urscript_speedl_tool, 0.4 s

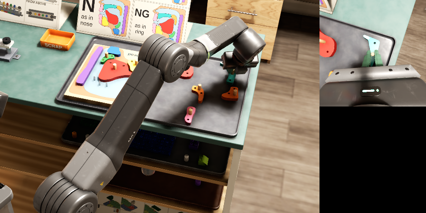R 278 1131 1382, -7 85 52, 99 0 14, 11. Base. Camera 1168, 2 69 72, 100 -2 0

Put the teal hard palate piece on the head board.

speedl(in_tool([0.027, -0.004, -0.043, -0.02, 0.00, 0.02]), a=5)
rq_move(255)
set_base([0.000, 0.000, 0.000])
